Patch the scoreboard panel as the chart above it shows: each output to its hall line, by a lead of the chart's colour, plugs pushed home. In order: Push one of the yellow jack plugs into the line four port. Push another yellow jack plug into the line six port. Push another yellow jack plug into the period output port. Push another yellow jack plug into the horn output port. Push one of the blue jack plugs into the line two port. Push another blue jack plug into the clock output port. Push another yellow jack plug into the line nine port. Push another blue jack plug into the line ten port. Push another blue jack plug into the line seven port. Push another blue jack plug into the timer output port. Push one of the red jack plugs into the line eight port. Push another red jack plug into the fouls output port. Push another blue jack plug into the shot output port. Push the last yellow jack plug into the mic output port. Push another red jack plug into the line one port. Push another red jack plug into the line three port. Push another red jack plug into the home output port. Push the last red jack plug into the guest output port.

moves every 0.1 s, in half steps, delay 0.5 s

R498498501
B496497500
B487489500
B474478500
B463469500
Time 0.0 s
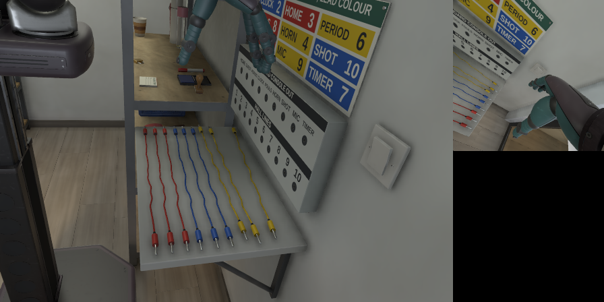C530 R507531368500600500597500525096t515488623i521606624m504606625r487607622l472604602e424447416

B458465500
R496500495 B460466500
B467471500
B477481500
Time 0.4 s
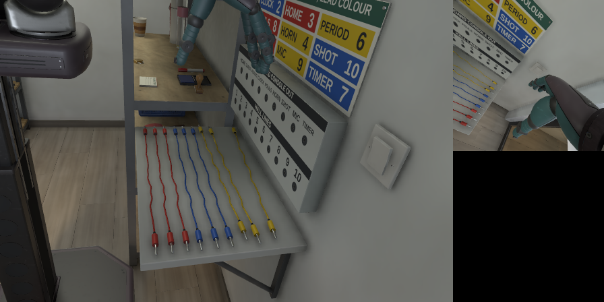C530 R502531361500600500597501526096t515488623i521606624m504606625r487607622l472604602e420447411

B490492500
hold
hold
hold
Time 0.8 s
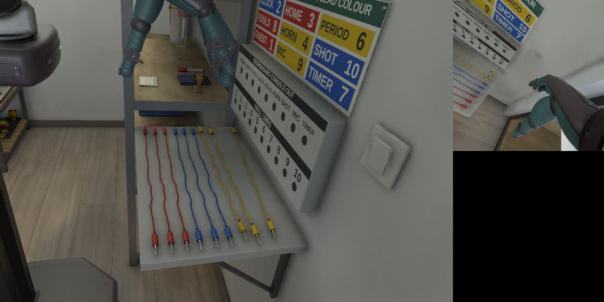C530 R490531343500600501597500525096t515488623i521606624m504606625r487607622l472604602e408447393

hold
hold
hold
hold
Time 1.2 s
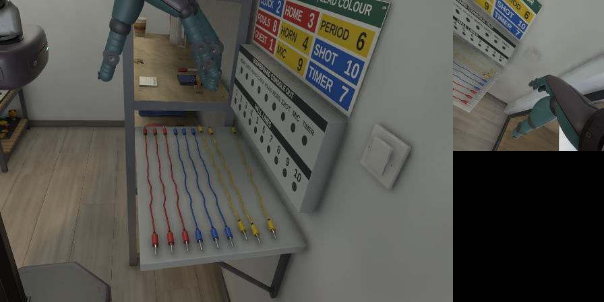C530 R489531343500600500597500526096t515488623i521606624m504606625r487607622l472604602e406447391

hold
hold
Ri499500500m500493500r500499500
Ri497500500m500467494r500480501l501492504
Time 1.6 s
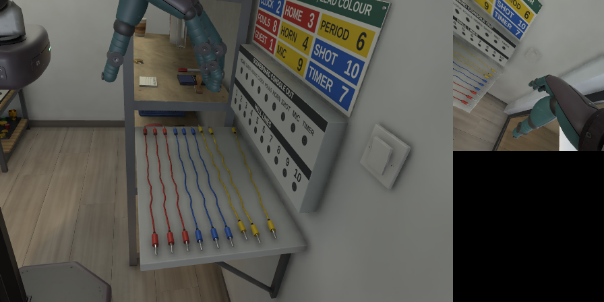C530 R489531342500600500597500525096t515488623i521606624m504606625r487607622l472604602e406447390

Ri495500500m501445473r501448487l503463506
Ri495500500m502450457r502438457l507439486
Rm502473461r502459447l506447460
Rr502487461l504474456
Rm500498493r501499488l500497474
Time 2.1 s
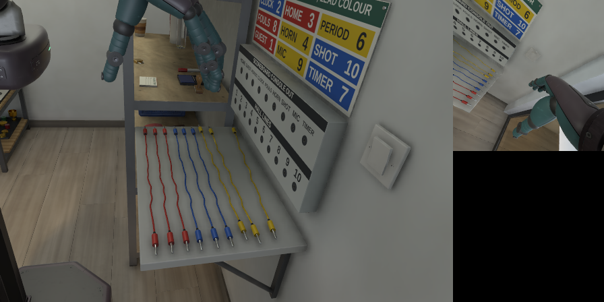C530 R489531342500600500597500525096t515488623i520606624m504594625r487601622l472603603e406447390

Rm500499495r500500498l500500492
Rr500500498l501500498
Rr500500496l501500496
Rm500500499r500500498l501500498
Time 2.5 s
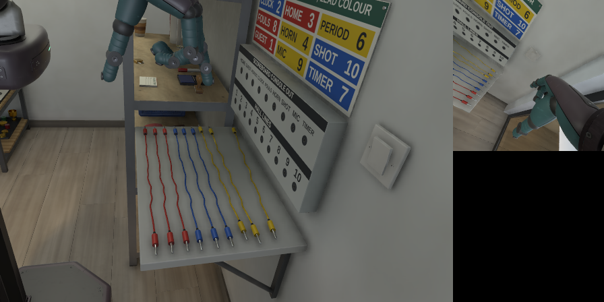C530 R489531342500600500597500525072t515488623i515605624m506544580r490540571l479538571e406447390

Rr500500499l500500498
Rl500500499
hold
hold
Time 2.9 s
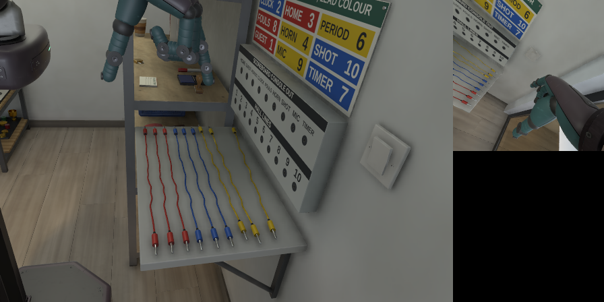C530 R489531342500600500597500525072t515488623i515605624m506543575r490540567l479539561e406447390

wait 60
R497508525501504502500t500508502i500486502
R499520552503508501500t500512502i500483502
R499532584505512502500t500512501i500485501
R498542606506514504500t500511500i500489500
R498548621507516506500t500509500i500489500
R498552627507518506500t500510500i500489500
R500554631508518503500t500510500i500489500
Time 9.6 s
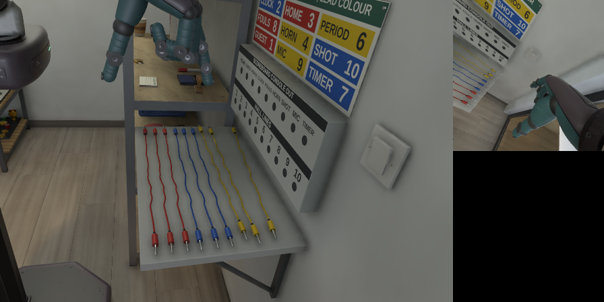C530 R489532343499600500597501524063t515492624i515597625m506543575r490540566l479539560e406446392

R500556631508518503500t500509500i500488500
R499558629508518503500t500509500i500494500
R499558629509520505500t500509500i500494500
R501560629510520505500t500510500
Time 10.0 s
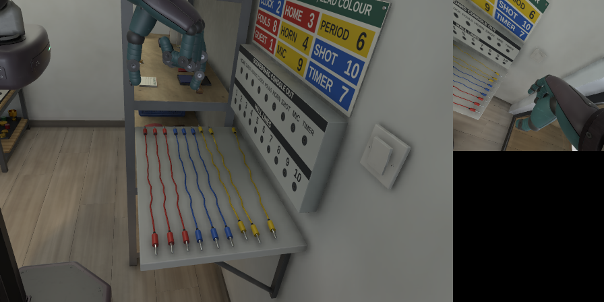C530 R489539361497600504599502516041t515506625i515581626m506543575r490540566l479539560e404443400

R503560628510518505500t500503499i500493499
R502562626510518503500t501513496i502484495m500500497r500500498l500500498
R504564625510518503500t500505499i500496499m500500499r500500499l500500499
R504564625510518503500t500513497i501492497m500500498r500500498l500501498
